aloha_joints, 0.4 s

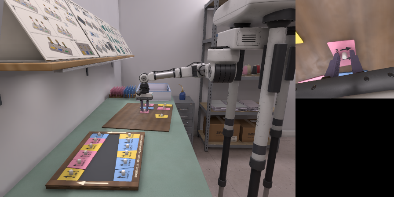R joints 93 86 -98 91 86 -83 -80, 612 -403 24, 0 0 -100, 98 -19 0, 26. Torso joints 647. Base. Camera 554 872 410, 3 -97 -23, -100 -3 -1
[1.621, 1.501, -1.705, 1.590, 1.497, -1.442, -1.405, 0.23, 0.647, 0.000, 0.000, 0.000]

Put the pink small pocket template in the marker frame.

[1.622, 1.501, -1.705, 1.591, 1.497, -1.443, -1.405, 0.00, 0.647, 0.000, 0.000, 0.000]
